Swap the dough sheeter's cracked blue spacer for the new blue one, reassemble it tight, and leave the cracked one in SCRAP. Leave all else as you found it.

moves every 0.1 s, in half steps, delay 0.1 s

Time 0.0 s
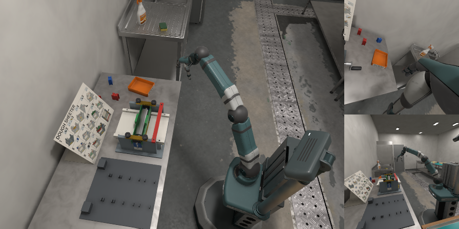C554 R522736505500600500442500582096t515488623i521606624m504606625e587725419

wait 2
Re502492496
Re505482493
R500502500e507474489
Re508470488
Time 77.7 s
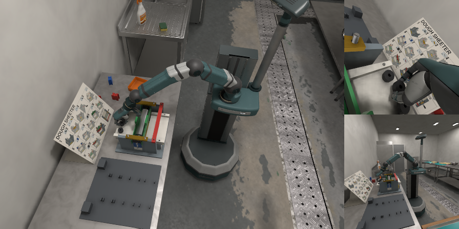C554 R429790447500600502404501471014t515527624i516567625m507545563e534704480

R501524503
R499522502
R500514500
hold
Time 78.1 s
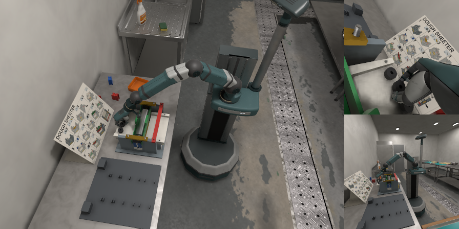C554 R429794447500600502404501471014t515527624i516567625m507545563e533706480

hold
Rt503514496
Rt501507498i500493498
Rt500499500i500501500
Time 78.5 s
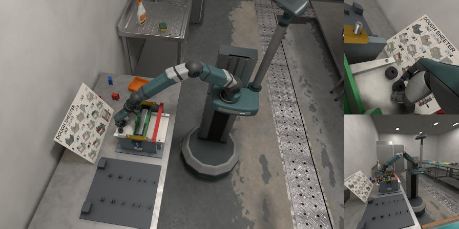C554 R429795447500600502404500471014t516527624i516567625m507545563e533706480

Rt499498500i500503500
Rt500496500i501504500
Rt499489500i500510500m500499503
Rt500490500m500499507
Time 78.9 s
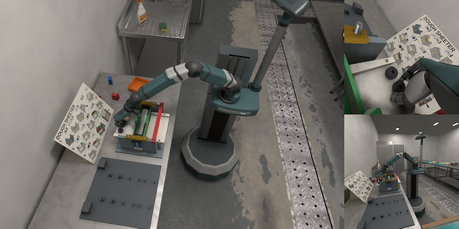C554 R429795447500600502404500471019t515524624i516570625m507545563e533706480

Rt500493500i499506500m500498508
Rm499499507
Rm499500505
hold
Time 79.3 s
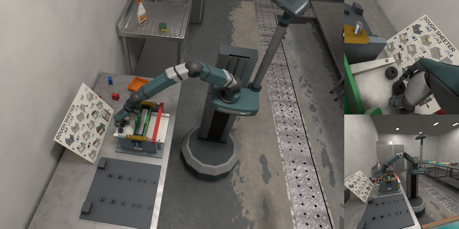C554 R429795447500600502404501471030t515516624i515578625m506543571e533706480

R500484500501498503500m500501502
R501462498505494504500
R504436491507486508500
R508416482510478511500t500501500i500499500
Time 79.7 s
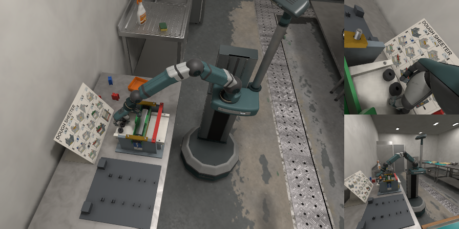C554 R429792447498600503405499469030t515515624i515577625m506544574e534704480

R511416470514474513500t500503500i500498500
R512430459516470514500t500508499i500493499m500500499
R514452449516470514500t500503500i500497500m500500501
R517468444514470513500t500508499i500492499m500500498
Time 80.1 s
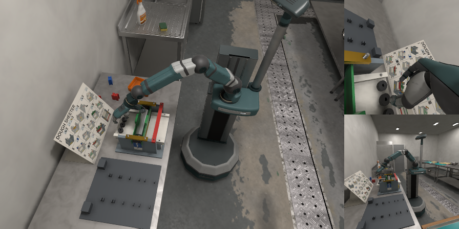C554 R431774440486598512414494449024t515520624i515574625m506544573e540698479

R520480441514470513500t500501500i500498500m500500501
R520486437515468516500t501508499i501492499m500500498
R519492434515468516500t500497501i500503501m500500501
R521494435513470515500m500500501
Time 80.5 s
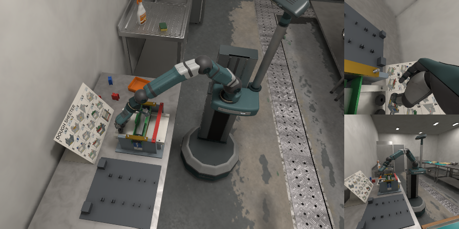C554 R434770428473595518429492430016t516525624i516568625m506544573e544696475

R521494435513470515500
R522492433512470517500t500498500
R522494433512470517500
R521492435514472517500
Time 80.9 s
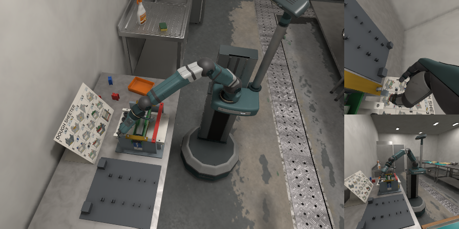C554 R438768414458589519446493416023t515521624i516573626m506543574e546695471

R521494435514470517500
R522492433513472519500
R522494433513472519500
R522494437511474518500
